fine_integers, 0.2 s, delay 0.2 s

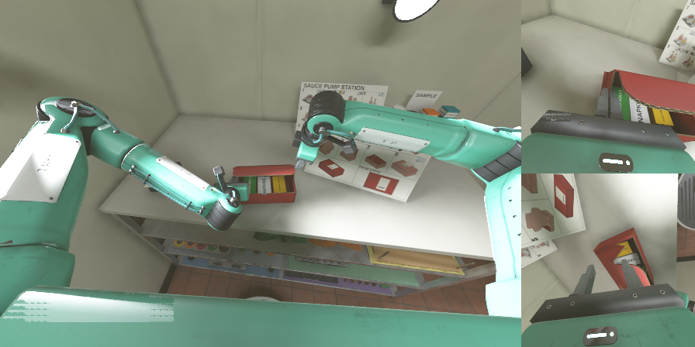R 559 -106 219, 34 5 -94, -91 25 -32, 50. L 545 120 114, 90 5 -43, 8 -100 4, 2. Base. Head 3 47. Camera 134 3 603, 67 4 -74, 5 -100 0
55940,-10575,21867,-17378,22246,-2512,5047,54495,12036,11444,-26488,-1333,-16693,171,0,0,0,542,8262

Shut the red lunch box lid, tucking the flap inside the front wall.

57666,-3522,20431,-22232,20736,-1272,5047,54526,12162,11286,-26602,-1351,-16583,12,-1,0,-3,538,8262
